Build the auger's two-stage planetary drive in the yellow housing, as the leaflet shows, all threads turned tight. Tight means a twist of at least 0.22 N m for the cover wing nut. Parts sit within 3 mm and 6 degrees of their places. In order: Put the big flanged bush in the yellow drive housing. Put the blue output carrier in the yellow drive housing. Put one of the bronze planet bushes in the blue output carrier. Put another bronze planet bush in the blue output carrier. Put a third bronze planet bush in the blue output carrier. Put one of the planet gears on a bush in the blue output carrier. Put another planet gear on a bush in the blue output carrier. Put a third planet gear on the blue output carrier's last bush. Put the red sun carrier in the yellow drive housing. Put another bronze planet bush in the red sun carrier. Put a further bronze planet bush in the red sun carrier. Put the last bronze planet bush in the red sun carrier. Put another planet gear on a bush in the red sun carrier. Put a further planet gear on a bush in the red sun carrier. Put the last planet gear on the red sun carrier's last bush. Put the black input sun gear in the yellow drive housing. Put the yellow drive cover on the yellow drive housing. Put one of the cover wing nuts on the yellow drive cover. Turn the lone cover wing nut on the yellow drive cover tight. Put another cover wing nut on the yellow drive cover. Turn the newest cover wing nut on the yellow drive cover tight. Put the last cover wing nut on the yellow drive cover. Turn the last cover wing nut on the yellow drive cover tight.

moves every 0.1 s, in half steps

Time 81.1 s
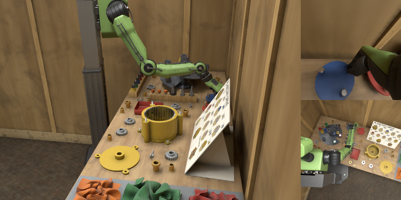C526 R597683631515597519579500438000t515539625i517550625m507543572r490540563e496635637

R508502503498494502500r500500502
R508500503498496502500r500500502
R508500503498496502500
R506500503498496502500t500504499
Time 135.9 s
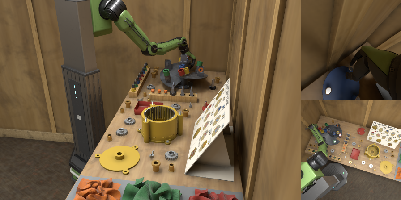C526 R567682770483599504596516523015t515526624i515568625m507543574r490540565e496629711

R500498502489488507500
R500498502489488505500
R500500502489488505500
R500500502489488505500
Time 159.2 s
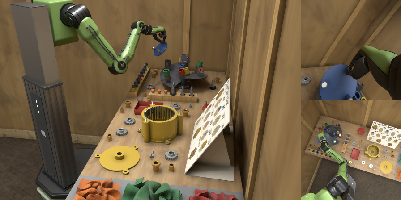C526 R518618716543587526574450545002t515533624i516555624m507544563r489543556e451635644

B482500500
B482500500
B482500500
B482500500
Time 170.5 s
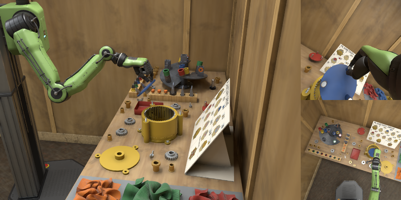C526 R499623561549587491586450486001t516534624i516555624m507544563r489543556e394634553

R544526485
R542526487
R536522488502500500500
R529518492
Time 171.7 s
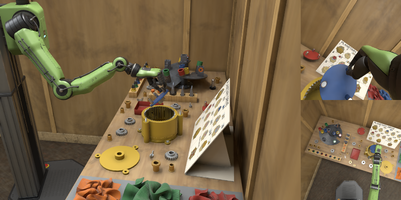C526 R513633557549587492585450485001t516534624i516556624m507544563r489543556e400631555

hold
R496506503501500504500
R496520503501500506500
R498534504503500510500
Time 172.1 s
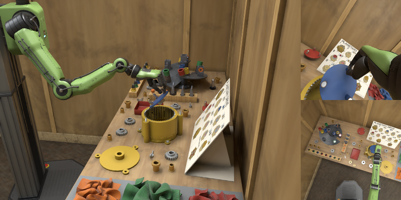C526 R513635556547588492586452485001t516534624i516556624m507544563r489543556e400631556

R497542506502502512500
R497546506502502514500
R497546506502500512500
R498538504501500508500
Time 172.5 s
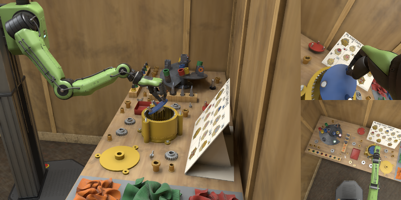C526 R512646557540592493590460483001t516534624i516556624m507544563r489543556e400631558

R496532503501500506500
R496526503
R497526506502498502500
R497526506502498502500
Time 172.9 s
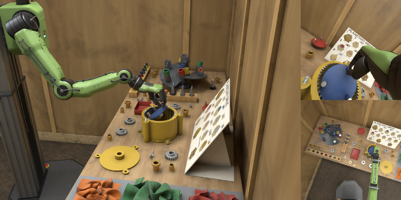C526 R512654557537593493591462483001t516534624i516556624m507544563r489543556e399632558

R498526504501500504500
R498524504501500504500
R498518504
R498506504
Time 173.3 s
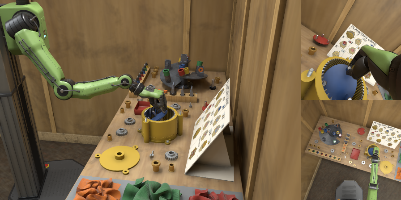C526 R512661557536593494592464483001t516534624i516556624m507544563r489543556e399633559

hold
R497492506
hold
R497494506500500502500
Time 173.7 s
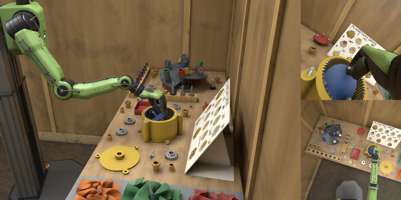C526 R512661557536593494592464484001t516534624i516556624m507544563r489543556e399633559

hold
R498492504
hold
hold
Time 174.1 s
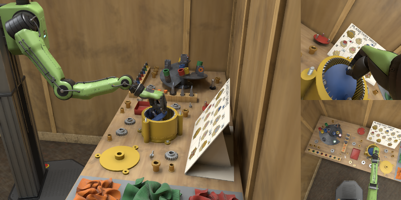C526 R512661557535593494592464484001t516534624i516556624m507544563r489543556e399633559

hold
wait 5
R496498503
R496504503
R498510504
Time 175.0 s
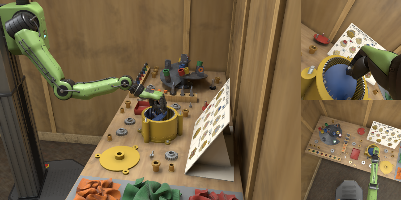C526 R512662557535593494592464484001t516534624i516556624m507544563r489543556e399633559

R499510504
R501510504500498500500
R503508504
R504508502
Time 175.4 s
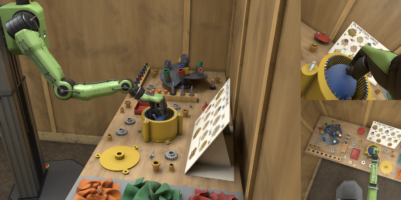C526 R513666556536593494592464485001t516534624i516556625m507544563r489543556e399633560

R502508502
R502508502
R504508502500498500500
R504508501500498498500
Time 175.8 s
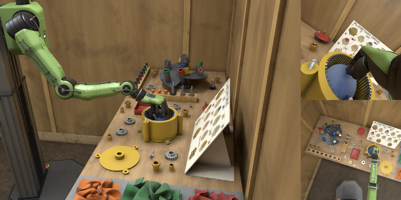C526 R514668556536593494592463485000t516536623i516557625m507544563r489543556e400632560

R504510501i507466481
R504508501500498498500i508465480
R504504501
R504502501501498496500t506538476i508463478
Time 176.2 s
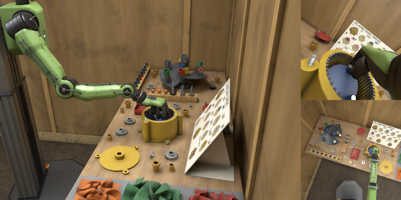C526 R515671556537593494591462486000t516538622i516559626m507544563r489543556e401632561

R504502501
R500510500499498496500t503526485i508464476m500501500
R502510496499498496500
R502510496t498493506i500500501m499499511r501497510
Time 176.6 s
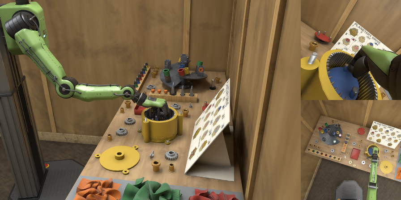C526 R516671556541591494590459487000t517547619i517553624m507545563r489543556e401632561

hold
Rt499496504i500498501
Rt499501501i500495500
R498494500t500505499i501493498
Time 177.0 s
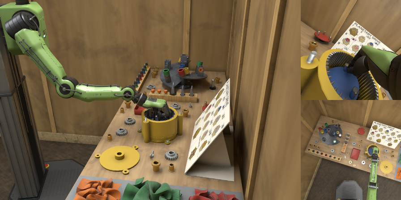C526 R517672556541591494590458487000t515541624i516554626m506544574r490540566e402631561

R496480501t500501499i501497498
R494462503500502502500t500497499i500503499
R494444503501506508500t500496500i499508501
R494436503502508514500i499505500
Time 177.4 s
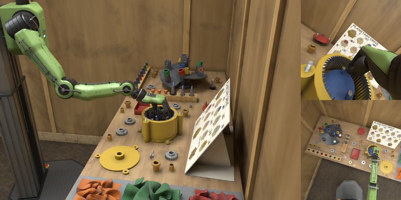C526 R515665556539592494591461485000t515539624i516555626m506544574r490540566e401632560

R496434503504510517500
R496442501504510517500
R496454501502508514500
R496470501501504510500
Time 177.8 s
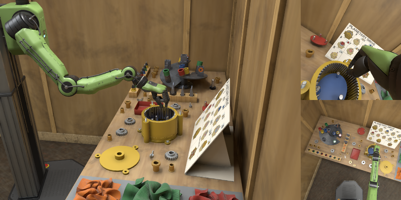C526 R514653556527596494594472479000t515537625i516557626m506544574r490540566e405628560

R498486502
hold
R500500500
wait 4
R502502498
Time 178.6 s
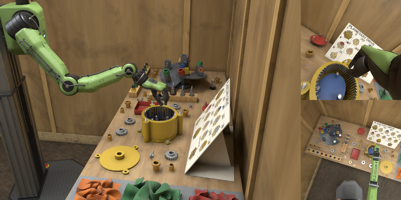C526 R513651556526596494594474478000t515537625i516557626m506544574r490540566e406628560

hold
R502500498
hold
R500500500
Rt500501500i500499500
R500502498498498502500t500506500i501494500
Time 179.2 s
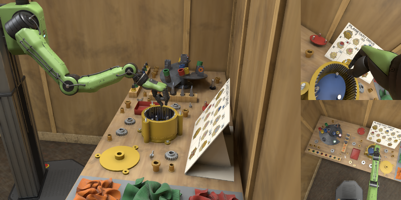C526 R514651556526596494594474478000t515537625i516557626m506544574r490540566e407627560

R501506496494496503500
R501508494487490504500
R499508492481486506500t501506498i501493498
R499508492477482507500t501510496i501489496m500500497r500500497
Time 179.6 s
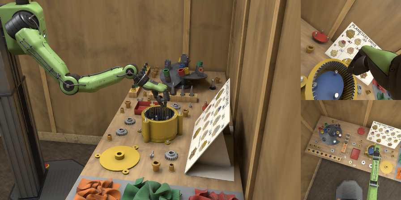C526 R514653555523596487596475486000t515541625i517553626m506544574r490540566e407627560

R499512492475480507500t501505498i501494498
R497514494475478507500m500500497r500500497
R497514494475478507500m500500497r500501498
R497512494475480505500
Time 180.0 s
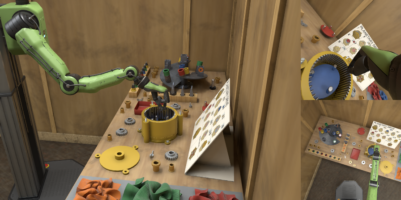C526 R513656552522594473598479506000t515541624i517552626m506544570r490540562e407627560

R497514494477480503500t501504498r499501498
R497524494482484502500
R497536496490490501500r500500499
R498546500496494499500i500496499
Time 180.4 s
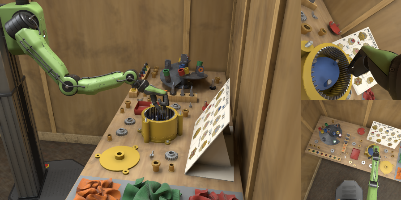C526 R513660550524590463596482519000t515540624i517552626m506544569r490541560e406628560

R500550502498496500500t500504499
R500546502
R500540500500498500500
R500526500
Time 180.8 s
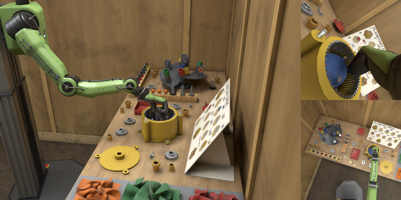C526 R513670551525590463596482522000t514540624i517551626m506544569r490541560e405629561

R500510500i501497499
hold
hold
R500500500t500504498i500498499
Rt501504499i500499500m500500501r500500501
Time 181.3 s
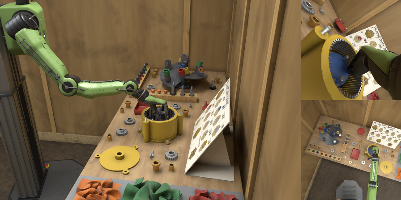C526 R513672551525590463596482522000t514539624i517550625m506544569r490541560e405629561

Rt501504499r500500502
Rm500500502
R500504500t501505498i501498499m501500500
R500508500m500500499r500500499
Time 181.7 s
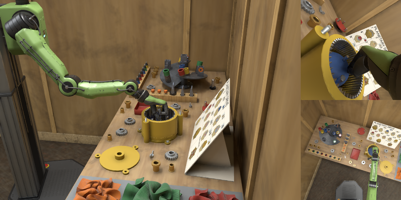C526 R513672550525590463596482522000t515539624i518550625m506544570r490541562e405629561

R500512500t500505498
R500512502t500504499i500500499
R498516502t501506498i500499499m500500501r500500501
R498518502t502509497i501495498m501500500r499500500
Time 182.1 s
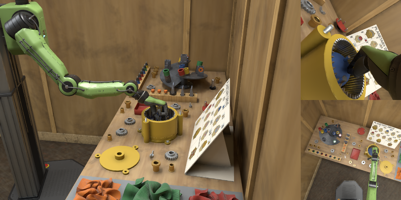C526 R513673551526590463596482522000t513540624i518550625m506544569r490541562e405629562

R498518498500500502500m500500498r500501498
R499518496t503509497i501494497m500500497
R501518494m500500497r500501497
R499516492t502502499i500501500m500500497r500501497
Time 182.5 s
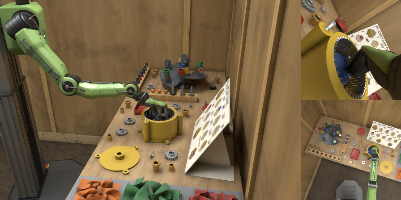C526 R513675550525590463596482522000t513541623i519549625m506544566r490542559e405629562

R499518490t502503499i500500499m500501500r500499500
R499520490t502506497i501496498m500500501r500499501
R499522490500502502500t502508496i501493496m500500499r499500500
R497524490m500500498r500501498
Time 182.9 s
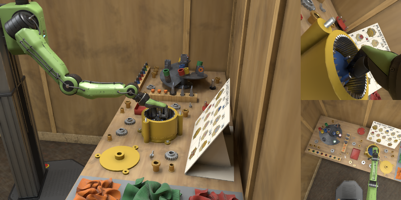C526 R514676549525589463596482522000t512543621i520550625m506544565r489542558e406628562

R497524490i501493496
R495526489t503506498i500492497m500501498r500501498
R493530491t503506499
R493534491t503507499i499491497
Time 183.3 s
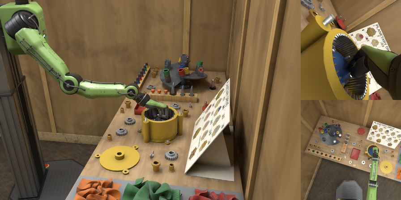C526 R514676549526589463596481522000t511545621i520550625m506545563r489543556e407627562

R493536491i499490496
R491538491
R489538491t505507498
R502504498500500500500i501489496
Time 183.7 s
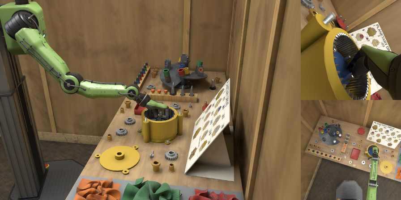C526 R515677549526589463596481522000t510546622i518551625m506545563r489543556e408627562

Ri501489496
Rt505508498
Rt505508498
Rt505508498i500488495
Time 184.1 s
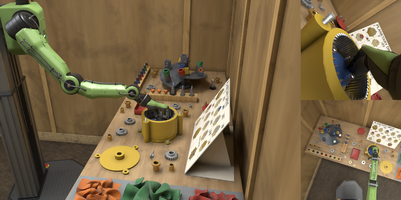C526 R515677549526589463596481522000t511546622i519551626m506545563r489543556e408627562

Rt505508498
R500502498
R498488502t505504499i500491497m500499501r500499501
R495470505500500498500t505495501i499501499m500499505r501498506
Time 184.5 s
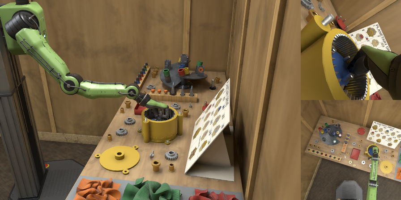C526 R515675549526589463596481522000t510545623i517551626m506544564r489543557e407627562

R495444509502502496500t505487501i498510500m500499510r500499507
R492424513504504499500t505488501i498514501r500500507
R494422517510510501500i498512500m500500506r500499505
R498436518520516503500i499505499
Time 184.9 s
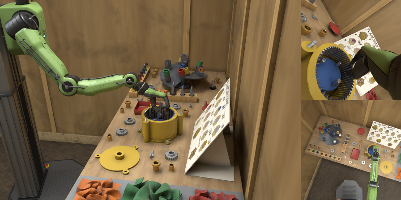C526 R513661552525591467597479516006t515532624i515563626m506544574r490541565e405629561

R500450516526522501500i500500499
R502462514526524499500t500499500
R502468512526524499500
R500470512527524497500
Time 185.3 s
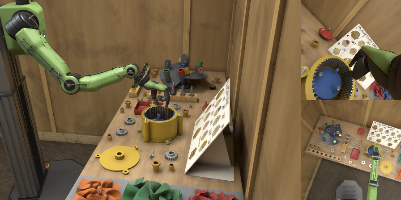C526 R513653556520596482597478495007t515531624i516562625m506544574r490540566e408627561

R500472512525522497500
R501474510523520497500
R501478508517516496500
R499486506512510498500
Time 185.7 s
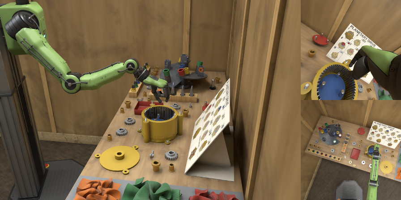C526 R513648558521598494595478479007t515531624i516562625m506544574r490540566e409626561

R499492504506506499500
hold
hold
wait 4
R494504499499500504500t500504500i500496500
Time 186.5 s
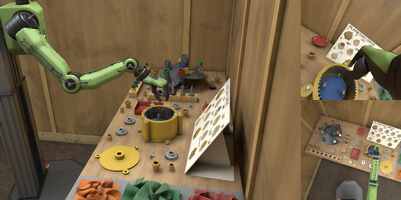C526 R513647559521598495595478477007t515531624i516562625m506544574r490540566e409626562

R488508496497500510500
R485514494494498517500t500504500i500496500
R481518493493496525500t500504500i501496500
R478522495492494529500t500504500i501496500
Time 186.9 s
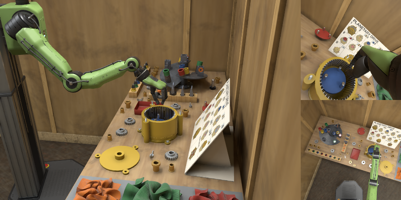C526 R509651557507599491597491479000t515536624i516557625m506544574r490540566e411624562

R476524495492492531500t500504500i501496500
R477522493490488531500t500504500i500496500
R479522493490486531500t500504500i500496500
R481522493490484527500t500501500i500498500
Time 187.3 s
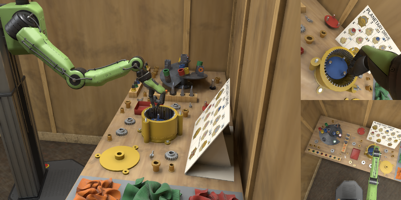C526 R504656556486598484599512488000t515540625i516553626m506544574r490540566e414621563

R484526496493484521500t500506498i501494498m500500499r500500499
R490536497494488513500t501511496i502489496m500500497r500500497
R494546499t500509497i501492497
R498552500500496500500t500504499i500496499m500500497r500500497
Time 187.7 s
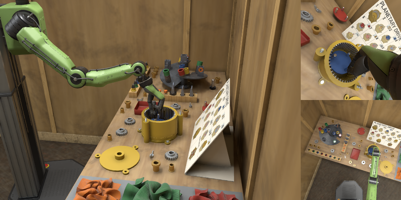C526 R502664555479596480598520495000t515541624i517552625m506544571r490540563e415620564

R500550500m500500497r500500497
R500544500500498500500i501496499m500500497
R500536502500498500500r500501498
R502520502
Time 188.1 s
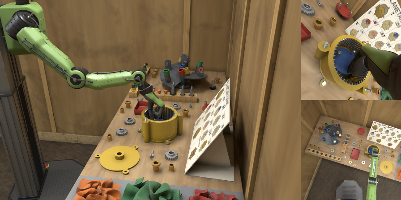C526 R502672555480596480598520497000t515541624i517552626m506544568r490541560e415621565

Rr500501500
R500500500
hold
hold
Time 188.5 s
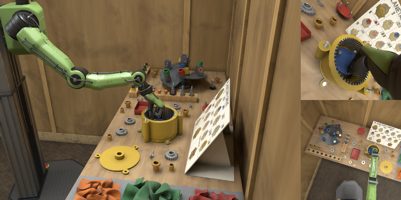C526 R502673555480596480598520497000t515541624i517552626m506544568r490542560e415621565

R502504500
R502508500
R500510502500498500500
R500510502
